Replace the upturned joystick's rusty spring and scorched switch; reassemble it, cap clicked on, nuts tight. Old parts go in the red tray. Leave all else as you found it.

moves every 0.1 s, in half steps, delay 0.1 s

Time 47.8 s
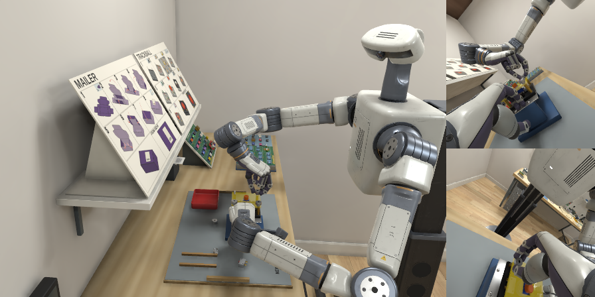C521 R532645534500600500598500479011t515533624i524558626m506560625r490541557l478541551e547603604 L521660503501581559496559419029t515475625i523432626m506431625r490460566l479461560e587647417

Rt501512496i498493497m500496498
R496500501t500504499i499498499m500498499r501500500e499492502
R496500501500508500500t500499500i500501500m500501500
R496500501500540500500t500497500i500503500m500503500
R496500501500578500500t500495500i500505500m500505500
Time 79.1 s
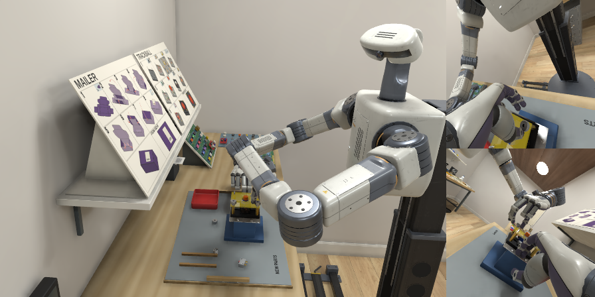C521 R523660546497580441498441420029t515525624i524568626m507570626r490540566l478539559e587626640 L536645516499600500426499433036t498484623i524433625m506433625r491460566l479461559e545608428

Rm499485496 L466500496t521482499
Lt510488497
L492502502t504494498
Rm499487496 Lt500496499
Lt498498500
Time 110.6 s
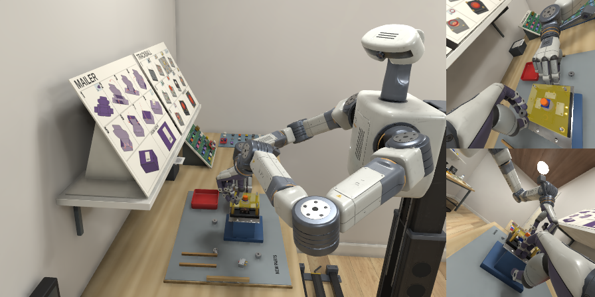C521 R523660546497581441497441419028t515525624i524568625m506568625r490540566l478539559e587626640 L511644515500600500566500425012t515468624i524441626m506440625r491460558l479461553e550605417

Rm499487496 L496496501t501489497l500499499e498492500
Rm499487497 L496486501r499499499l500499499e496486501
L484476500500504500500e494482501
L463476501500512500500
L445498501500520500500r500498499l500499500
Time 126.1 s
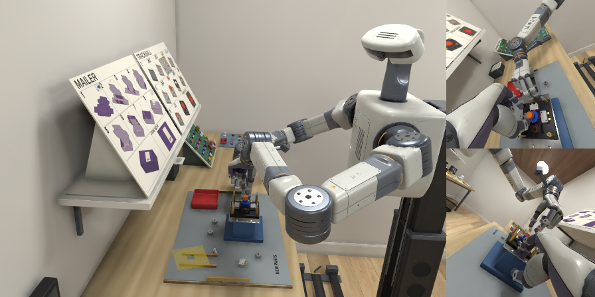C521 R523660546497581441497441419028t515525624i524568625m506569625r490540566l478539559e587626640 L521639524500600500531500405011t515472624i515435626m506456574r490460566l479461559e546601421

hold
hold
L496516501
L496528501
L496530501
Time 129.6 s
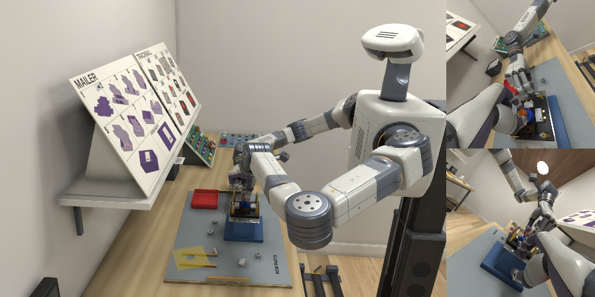C521 R523660546497581441497441419028t515525624i524568625m506569625r490540566l478539559e587626640 L521647524500600500531500405002t515464624i516441625m506455563r490458556l478458551e547604421

L498484500
Rm499486497
L496500499
L494502501
hold
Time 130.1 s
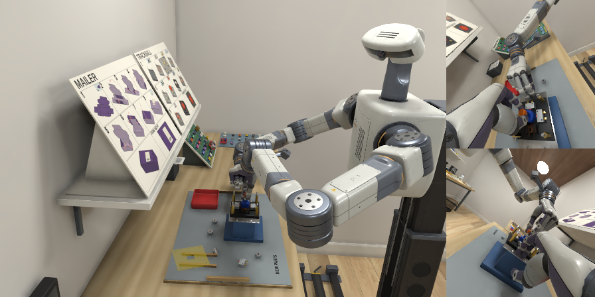C521 R523660546497581441497441419028t515525624i524568625m506568625r490540566l478539559e587626640 L522644524500600500531500405001t515464624i516441625m506455563r490457556l478458551e547603421

hold
hold
R499502506t500492500i500508500m499495498 L491486488500492500500t503477491i505525489r500499500
R499478511m499497498 L487474472500484500500t503482493i504521491
R498444509m500499498 L478474444500480500500t502485495i503518493
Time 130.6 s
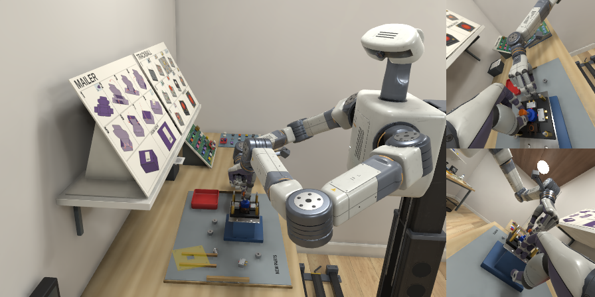C521 R523660546497582442497442419033t515521624i524572625m505565625r490540566l478539559e587626641 L520642522500600500535500406002t515464624i516441625m506455563r490457556l478458551e547603421

R500414502m501508501 L476488419500480500500t502487496i502515495
R502398491m501510501e483454516 L473512406500478500500t502489496i501514495
R500394484m501508501e479452514 L471540406500476500500t502489497i502512496e553500439
R496396476504506499500e476448510 L473568422500476500500t501490497i502511496e548510453
R497400470510514498500 L479586441498478500500t501491497
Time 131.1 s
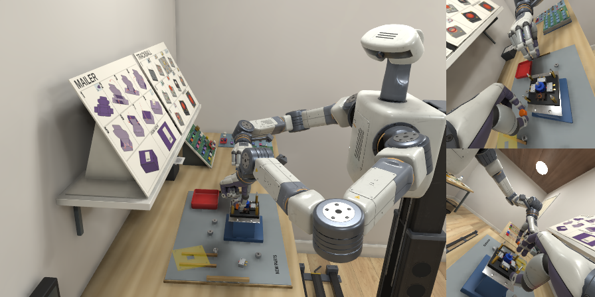C521 R523636545497582443496443418043t514518624i524576625m506575625r490540566l478539559e584616645 L514645501500600501553500415003t515466624i516441626m506455563r490457556l478458551e558600406

R498404459519526495500 L488594462498478500500i501510497
R500410449526534496500 L492594475500478500500i501509497
R500442434527538493500 L496584484500478500500
R497482422527540491500 L498572492500480500500t501492498
R494534435528542489500 L498556499500486500500
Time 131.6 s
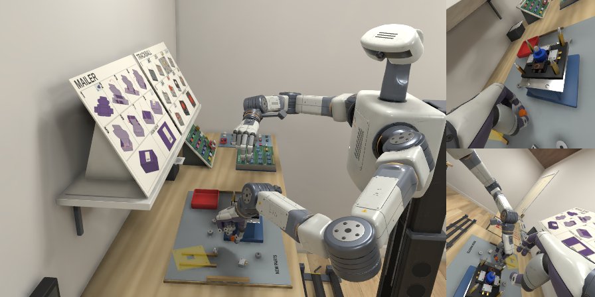C521 R522616532488592463471462412043t514518624i524576625m506576625r490540566l478539559e574596644 L511668493500600500569500427003t515466624i516441625m506455563r490457556l478458551e565608402

R494574458528542487500 L498538500
R496588476525542486500 L500520502i501508498
R497584486525544484500
R496570493522544482500
R497560495522542480500e462504448
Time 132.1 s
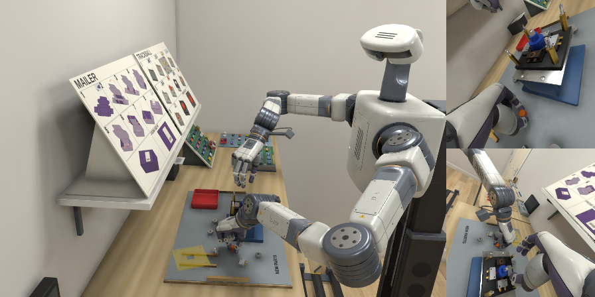C521 R522635524493599491437488424043t514518624i524576625m506576625r490540566l478539559e559592630 L511675493500600500572500430004t515466624i516441626m506455563r490457556l478458551e566613403

R497536497515528486500e474498463
R498514499
hold
hold
R500500500500500500500
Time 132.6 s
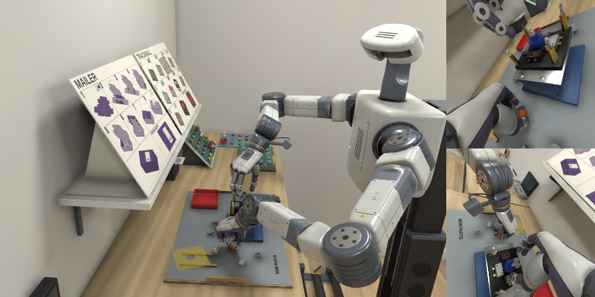C521 R521641524500600500424500434043t514518624i524576625m506576625r490540566l478539559e554593623 L511675493500600500572500430003t515466624i516441626m506455563r490457556l478458551e566613404

hold
Lt500493498i501507497
R500510500 Lt500497499i500503499
R498522500 Lt500501500i500499500
R498530500 Lt500503500i499497500
R500530500 Lt500504500i499495500
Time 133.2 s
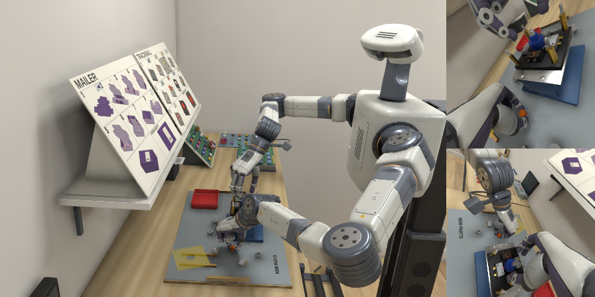C521 R521643524500600500424500435043t514518624i524576625m506576625r490540566l478539559e554594623 L511675493500600500572500430005t515467624i516441625m506455563r490457556l478458551e566613404

R500528500 L496482499500496500500t500506500i499492500m500502503r500502503l500501503
R500522500 L491460498500492500500t500503500i499492500m500502505r500501503
R500516500 L469450493500480500500i500497500m500501507r500502506l501503504
R502512500 L443456487500466500500m500500506r500500504l501501504
L435474485500460500500i500502500m500500503r500500502e478496518
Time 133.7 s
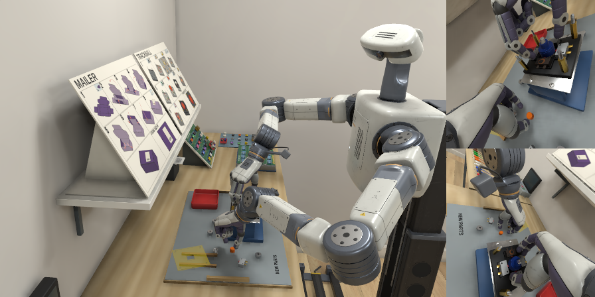C521 R521650524500600500424500434043t514518624i524576625m506576625r490540566l478539559e555598623 L508668492500600500576500436014t515473624i515432625m507457568r490459560l478460554e565611403

L445494487500460500500m500500502r500500502l500499503e480502519
R498500500 L469504493500472500500m500500502r500500502l500500502
Lr500500502
Lm500500502r500500502l501500501
Lm500499502l501500501
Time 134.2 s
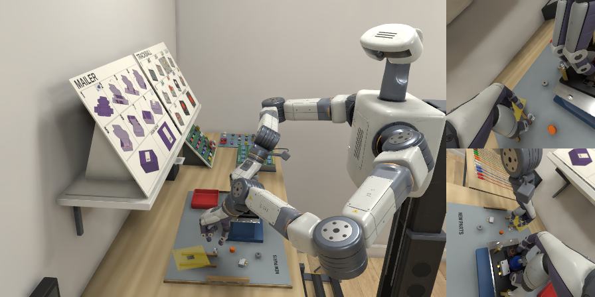C521 R521650524500600500424500434043t514518624i524576625m506576625r490540566l478539559e555599622 L497665490501600501591500459013t515473624i515433625m507457572r490459564l478461559e561611407

Lr500501501
Lr500501501
hold
L501500498
hold
L502500500
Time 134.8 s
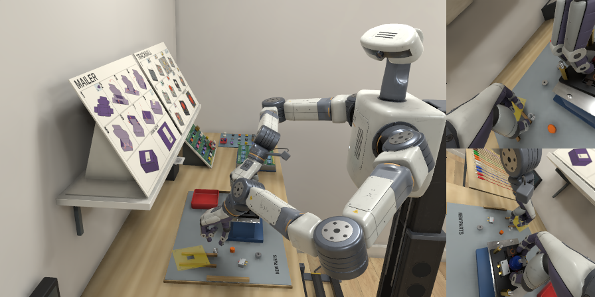C521 R521650524500600500424500434043t514518624i524576625m506576625r490540566l478539559e555599623 L497665489500600500591500458013t515473624i515434625m507456574r490460566l479461560e561611407

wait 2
Rt501504500i500497500m500497500 L500510500
Rt501506500i500496500m500496500 L502522500498500500500
Ri500496500m500496500 L502530500
Rt500504500i500496500m500496500 L500528500
Rt500504500i500496500m500496500 L498524500
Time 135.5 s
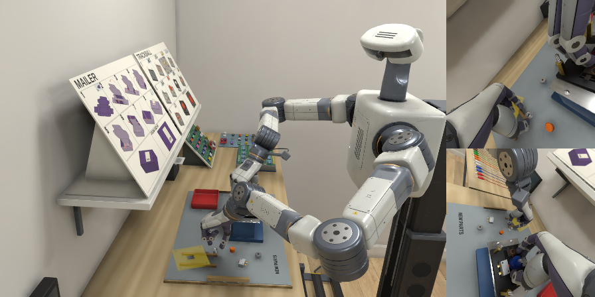C521 R521650524500600500424500434035t515523624i524572625m506572625r490540566l478539559e555599623 L498669489500600500591500458013t515473624i515434625m507456574r490460566l479461560e562613407

Ri500496500m500496500 L500520500
Rt500504500i500497500m500496500 L500514500
Rt500504500i500497500m500496500 L500508500
Rt500499500i500497500m500496500 L500504500
Ri500497501m500496501
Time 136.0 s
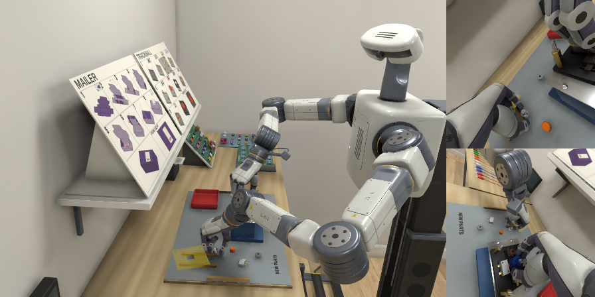C521 R521650524500600500424500434025t515526625i524567625m506566625r490540566l478539559e555599623 L498674490500600500591500458013t515473624i515434625m507456574r490460566l479461560e562615408

Ri500496500m500501500
Ri500495500
hold
Rt500506499i499498499m500496499 L500500500t500497500i500504500
Rt500507499m500495499r500500497l501500498 Lt500495500i500505500
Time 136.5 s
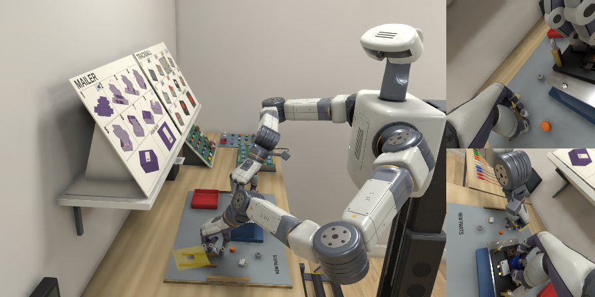C521 R521650524500600500424500434025t515524625i524563626m506566625r490540566l478539559e555599623 L498674489500600500591500458013t515473624i515434625m507456574r490460566l479461560e562615408

Li501505500
Rt501505499r500500497l501500497 Lt500496500i501505500
Rr500501498 Lt500496500i501505500
Rr500501498l500501498 Lt500498500
Rt500504499 Lt500496499i500504499m500500499r500500499l500500499
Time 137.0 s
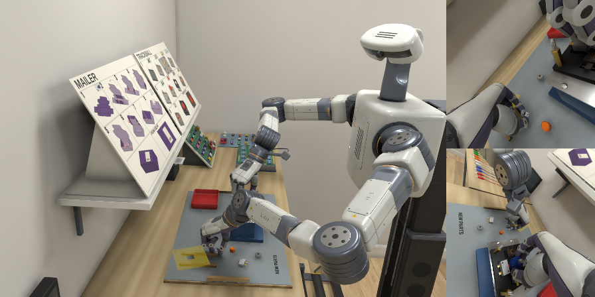C521 R521650524500600500424500434023t515526624i523564625m506563625r490540562l479540556e555599623 L498674489500600500591500458005t515468625i516440626m507456574r490460566l479461560e562615408

Li500505498m500500497r500500497l500500497
Lt501493498i501507498
Lm500500497r500500497l501500497
Lm500500497r500500497
Lm500500497l500499498
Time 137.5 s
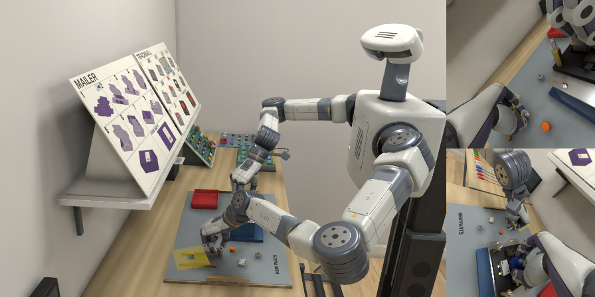C521 R521650524500600500424500434023t515525624i523564625m506563625r490541561l479541555e555599623 L498674489500600500591500458003t515467624i516441626m507456571r490460563l479461557e562615408

Lm500500497r500499498
Ll500499499
Lr500499499
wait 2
L500490500
L500478500
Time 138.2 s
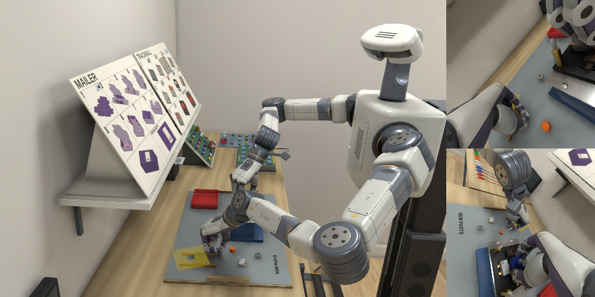C521 R521650524500600500424500434023t515525624i523564625m506563625r490541561l479541555e555599623 L498674489500600500591500458003t515467624i516441626m507456567r490459560l479459554e562615408

L500464500
L500458500
L500458500
L500466500
L500480500
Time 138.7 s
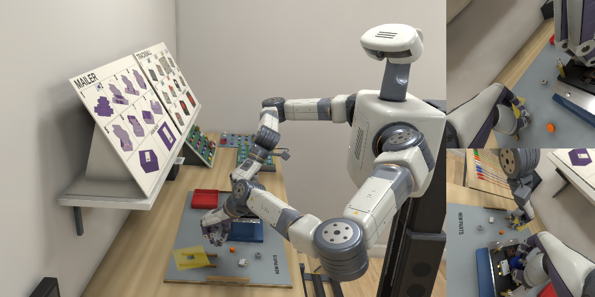C521 R521650524500600500424500434023t515525624i523563625m506563625r490541561l479541555e555599623 L498665489500600499591500458003t515467624i516441626m507456567r490459560l479459554e562612407

hold
hold
hold
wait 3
R500488500
R500474500
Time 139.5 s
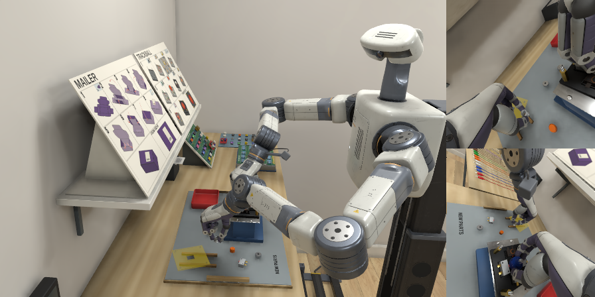C521 R521650524500600500424500434023t515525624i523564625m506563625r490541561l479541555e555599623 L498663489500600500591500458003t515467624i516441626m507456567r490459560l479459554e561611407

R500466500
R502466500
R500466500
R499466504
R495466536e518472533
